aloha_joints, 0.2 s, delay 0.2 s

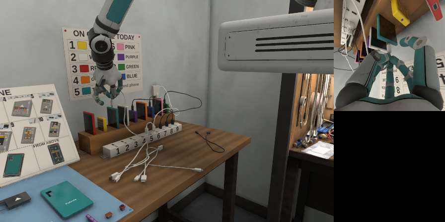R joints -13 53 87 -58 34 76, 745 37 208, 41 -39 -82, 85 -16 50, 0, tips 0 -6 145, 48 -15 147, 6 5 144, -5 9 146, -9 -1 146. Torso joints 851. Base. Camera -31 560 354, 65 -72 -23, -74 -67 -1
[-0.227, 0.923, 1.514, -1.009, 0.596, 1.327, 0.00, 0.000, -0.006, 0.145, 0.048, -0.015, 0.147, 0.006, 0.005, 0.144, -0.005, 0.009, 0.146, -0.009, -0.001, 0.146, 0.851, 0.000, 0.000, 0.000]

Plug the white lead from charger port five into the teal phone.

[-0.227, 0.934, 1.509, -1.017, 0.593, 1.337, 0.00, 0.000, 0.008, 0.134, 0.048, -0.015, 0.146, -0.003, -0.004, 0.135, 0.002, -0.003, 0.137, 0.004, 0.001, 0.139, 0.851, 0.000, 0.000, 0.000]
